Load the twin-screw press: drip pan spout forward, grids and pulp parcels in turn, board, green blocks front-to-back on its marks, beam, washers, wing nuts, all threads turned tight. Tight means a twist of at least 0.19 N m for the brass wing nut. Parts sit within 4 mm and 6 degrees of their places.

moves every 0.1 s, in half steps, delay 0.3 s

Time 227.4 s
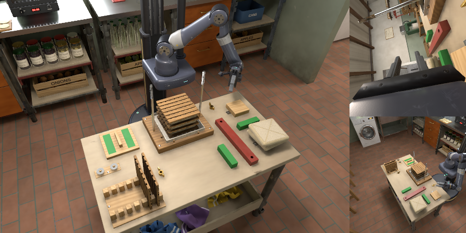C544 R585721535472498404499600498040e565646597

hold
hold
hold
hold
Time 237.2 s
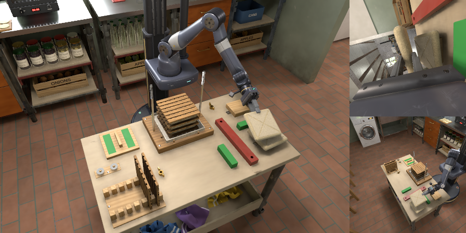C544 R606724487525535410481593530025e547638570

R433424456494498515500
R430426457494498517500
R427424461492498516500
R425428464492498515500
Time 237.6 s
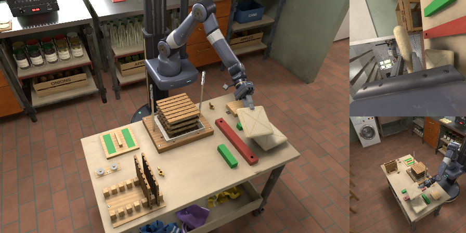C544 R592709477521538410470590531025e534628571

R422430466492498515500
R419432469495496513500
R418438475495494511500
R412440480495492511500
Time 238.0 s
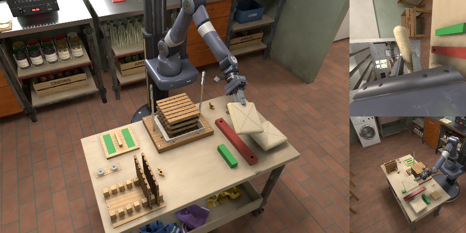C544 R576694468519537409458587527025e521621574

R410446487497490512500
R412456496498490508500
R412466504499488504500
R412474513500484502500
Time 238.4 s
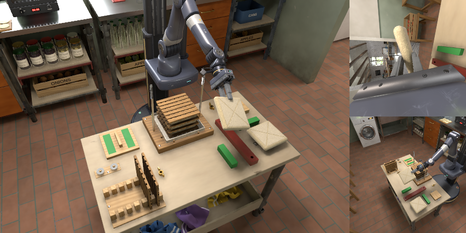C544 R554681463522539411447582523025e509615580

R412484523500482500500
R417500535500482494500e465492532
R421512544497484487500
R423524553497484481500
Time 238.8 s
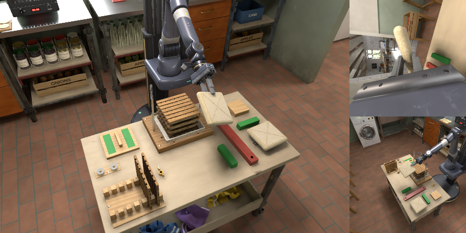C544 R537679466532542415444580519025e499613588

R429542558499488479500
R445548562502494476500
R450552568503500474500
R453552573503504472500
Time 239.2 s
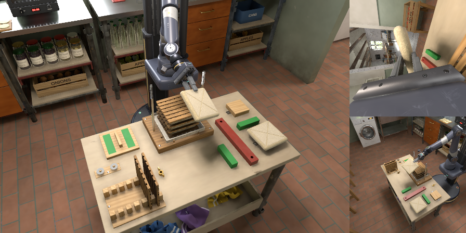C544 R521685478547537420452587512025e493611592

R455548577500508469500
R457540578497512470500
R457534578495518472500
R465530565494520476500
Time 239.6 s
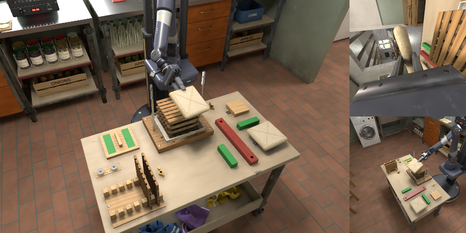C544 R511696493552528420471595515025e490611590

R473530549495518480500
R483530527495512486500
R493528511498508493500
R498522501499504498500
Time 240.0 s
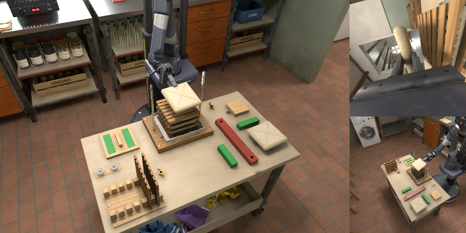C544 R503703507544517412490599513025e485613585

R502514499
hold
hold
hold
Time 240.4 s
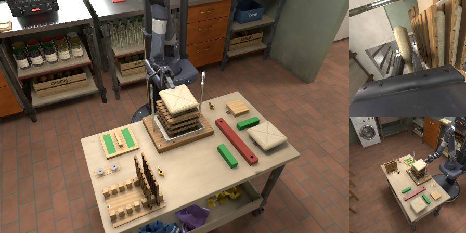C544 R502708508541515410493599513025e482616577

hold
hold
hold
R502496500
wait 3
R499502498497502497500
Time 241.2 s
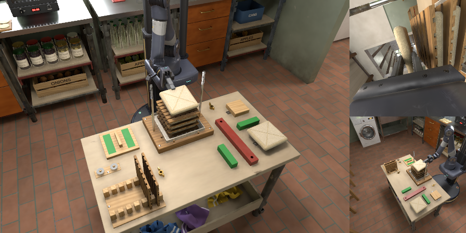C544 R502708508542515410493599514025e482616576

R497508497497504497500
R497516497497504497500
R498522500497504497500
R498520500
R498514500
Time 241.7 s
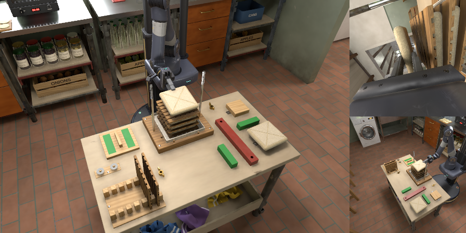C544 R502710508540515409494599513025e481618572

hold
hold
hold
R501498502500500500514
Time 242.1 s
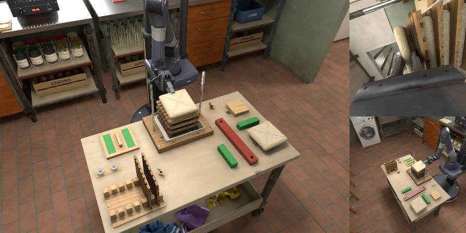C544 R501714508539514409495599513025e480622565

hold
hold
hold
hold
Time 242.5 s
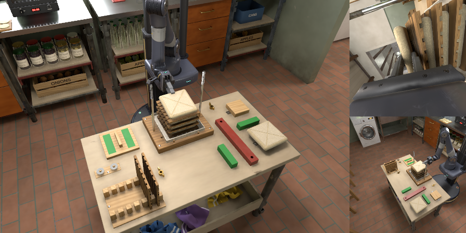C544 R501714508539514409494599513034e480621566

hold
R500500498508496502500
R502500499517494506500
R502500499526494511500
R504502499532494512500
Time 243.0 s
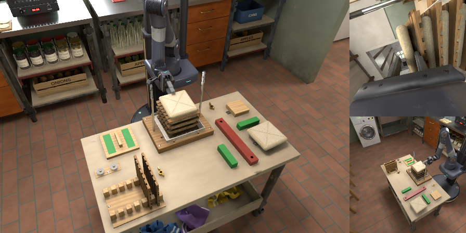C544 R502714508539515409494599514039e480621567

R503502497535496515500
R502504499535498515500
R500502502531500514500
R497502505526500513500
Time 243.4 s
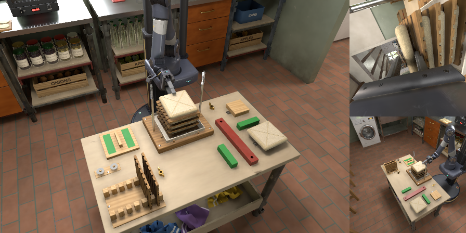C544 R502715507541536416485593533039e487613585

R491500512515502508500
R488498522
R486494530
R486488530
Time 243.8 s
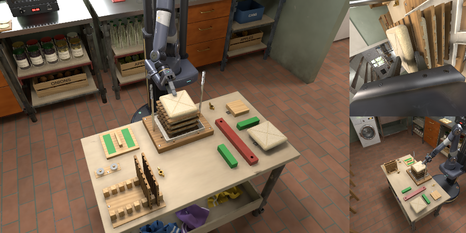C544 R502716507536558427475582552039e490611595

R487486526
R491484518
R495488511
hold
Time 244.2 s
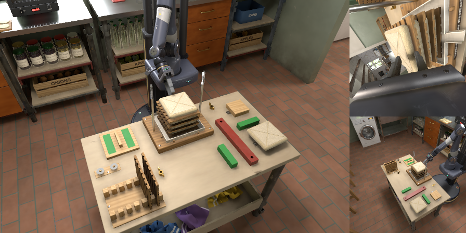C544 R499714513536558427476581553039e491610603

hold
hold
hold
hold
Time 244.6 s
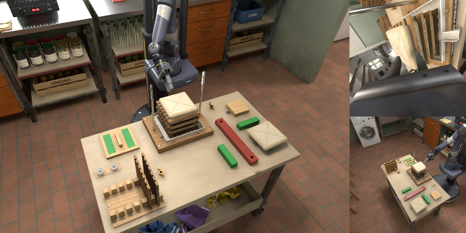C544 R498712515536558427476581553039e492610606

R500502498
hold
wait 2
R496494501500500500485
R490488498500504500500
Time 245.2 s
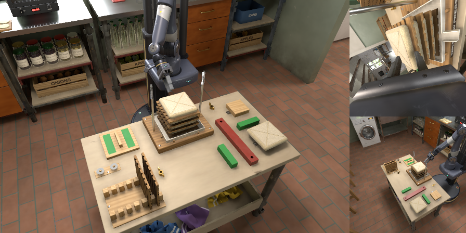C544 R498713515536558427476581553039e492610605

R477480484498510500500
R463476468497518497500
R445474449495528495500
R429474430493538494500
R417480419496542493500
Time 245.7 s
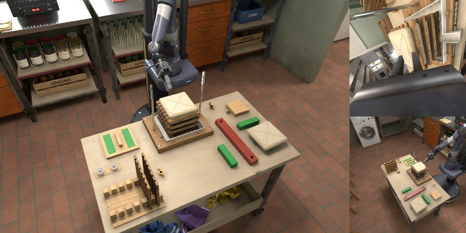C544 R495709513532557425479582553024e493610607

R409488413498544493500
R403496411499546496500
R402502413503548497500
R407506419506546493500
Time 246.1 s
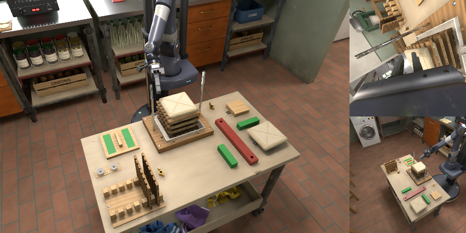C544 R479705497512554417498584554024e489610597

R414508424506544493500
R417510421509544490500
R422512416510546484500
R433512413510544476500
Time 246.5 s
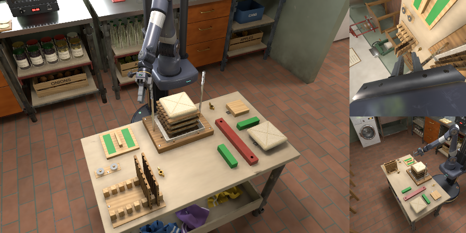C544 R458706478486556418521582553024e484614582

R452514413510540468500
R481516413510532459500
R506514413508526453500
R526510416505518450500
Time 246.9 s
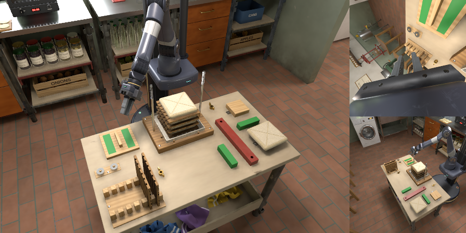C544 R443709459470565431549573547024e479622564

R540506417501510449500
R549500420497504446500
R554496425493498445500
R552496435492494449500
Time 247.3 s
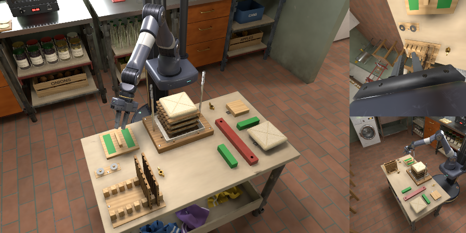C544 R445712440485578440579546540024e475634549

R545498445492494457500
R534500457494494467500
R524504469496494476500
R515506481497496487500
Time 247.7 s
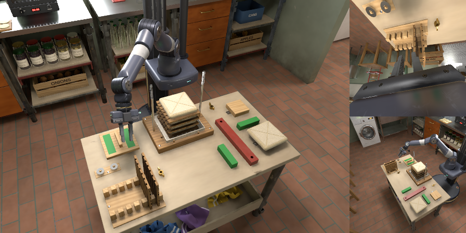C544 R456712425516576438591513540024e471647539

R509506490497498495500
hold
hold
R500498502
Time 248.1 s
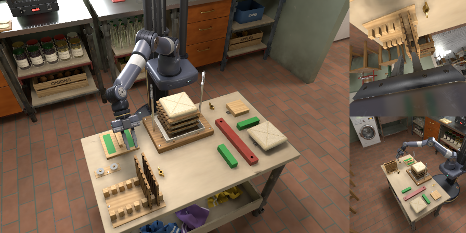C544 R461714418530571437590501543024e469654534

hold
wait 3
R501498504
hold
hold
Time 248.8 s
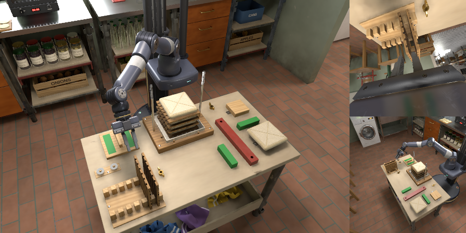C544 R461714418530571436590501543024e469654534

R502500500
R503504497
R505512489
R508518484500502498500
R509520482
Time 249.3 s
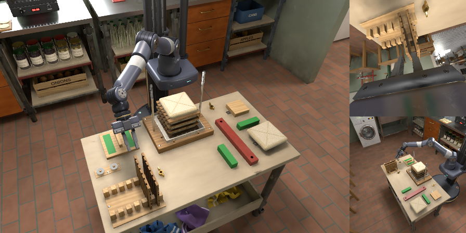C544 R461714418530571436590501543024e469654534

R508518484
R507512489
R506508493
hold
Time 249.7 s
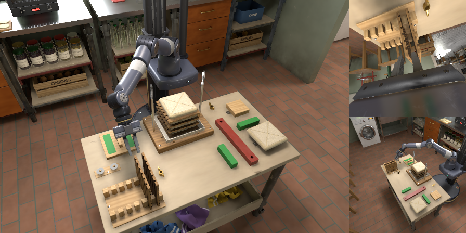C544 R463719414530571436591500542024e469660531

hold
hold
R500498502498500500477
hold
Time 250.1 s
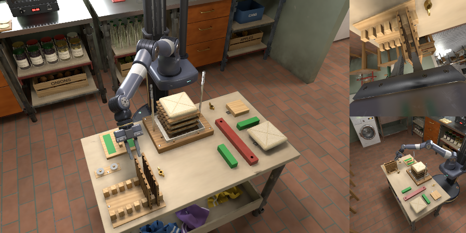C544 R464720412530571436591500542024e469662530

hold
hold
hold
hold
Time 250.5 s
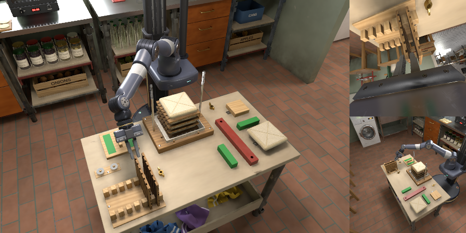C544 R464720412530570436591500542010e469662530

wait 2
R501492502
R499486504
R498472510
R494456515
R492438523500500500500
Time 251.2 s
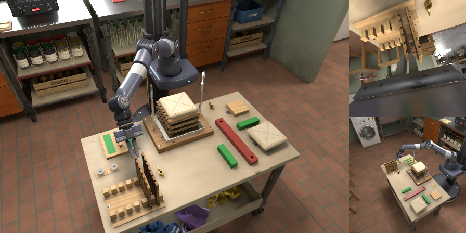C544 R464720412530571436591500542010e469661530

R491426529503502503500
R493422535508506510500
R499422543511510515500
R507426553515516522500
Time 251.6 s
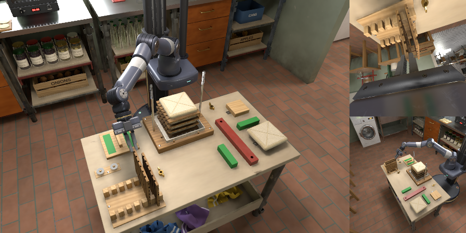C544 R462708417529572437591500542010e470654534

R511428561519520530500
R518430567518524535500
R525430570515526539500
R535430575512528540500
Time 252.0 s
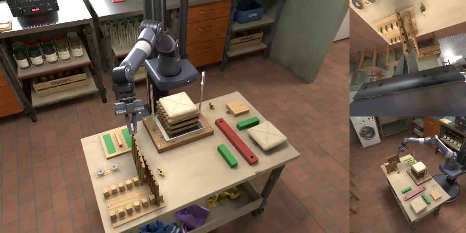C544 R463692427509582444594512532010e477639543

R538436576510528540500
R542440579504526540500
R541442581500522541500
R543442583495522542500
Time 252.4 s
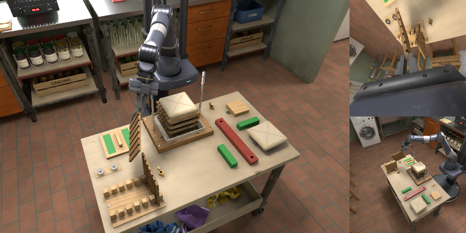C544 R470677443472584454591538514010e490627555

R541444581493520544500
R538444578487516544500
R536444577482514545500
R538446578478510546500
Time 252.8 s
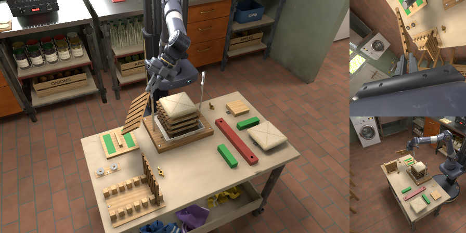C544 R479665461440569459576565498010e500619568

R541452572477504544500
R548458572473498543500
R550470571473492541500
R556484572476482537500
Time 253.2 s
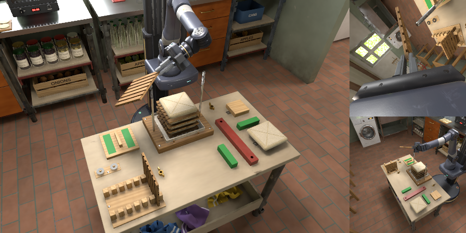C544 R489652479418533454547586479010e504614581

R558500571479476534500
R558520571484470531500
R554538570491468529500
R547556566498466524500
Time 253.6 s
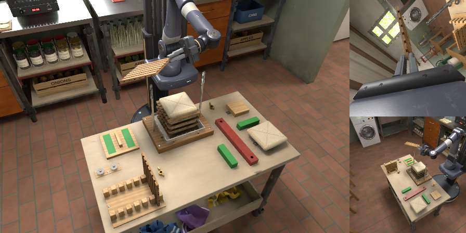C544 R500649493420505440528591469010e504612592

R540570562505466522500
R533582558510468519500
R528590553514472518500
R522594545516476519500
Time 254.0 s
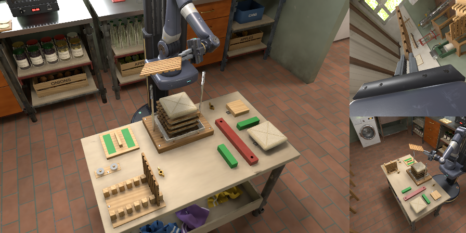C544 R511661508439489421519594472010e503611599

R517598539518478517500
R512602532519482515500
R508598525517486515500
R503590513515490514500
